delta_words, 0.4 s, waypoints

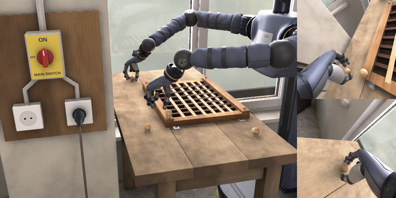R -102 565 1746, 0 100 0, -84 0 54, 38, tips 15 20 125, 24 73 125, 6 74 125, -10 40 66, -21 39 60. L 31 488 1163, 0 100 0, 90 0 -44, 31, tips 15 -23 125, 24 -69 126, 6 -69 125, -10 -41 64, -21 -39 59. Base. Camera 587, -1 37 93, 100 2 0

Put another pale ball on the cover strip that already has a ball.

R down 8 tipaway 0 close 1t500500500i500501500m500500500r501500500l500500500 L left 45 down 40 near 26 ccw 7 open 7t500503500i499496500m500496500r500501501l500499501 B500500500
